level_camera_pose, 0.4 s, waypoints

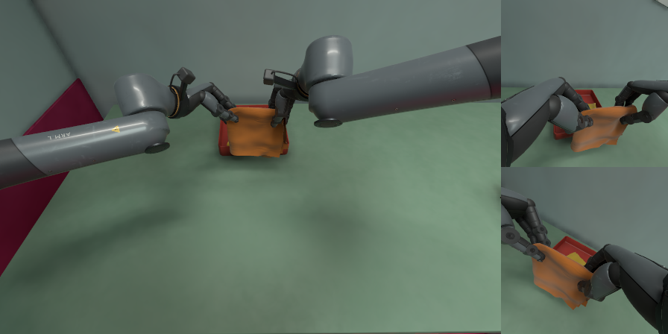R 59 360 472, -23 97 -2, -5 1 100, 1, tips 17 40 122, 24 57 124, 6 58 124, -13 52 121. L -43 344 477, 76 65 4, 4 1 -100, 0, tips 16 -34 125, 24 -51 125, 6 -50 126, -13 -48 121. Base. Head 0 49. Camera 537, 0 75 66, 100 0 0
R515590368477597498495501600001t500500500i500500500m500500500r500500500 L489586369576565504504501400000t500500500i500500500m500500500r500500500 B500500500 E500500

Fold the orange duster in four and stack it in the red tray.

R515585374477597498495501600000t501511496i499492497m500495498 L489581376576565504504501400000t502477492i499513495m500507496
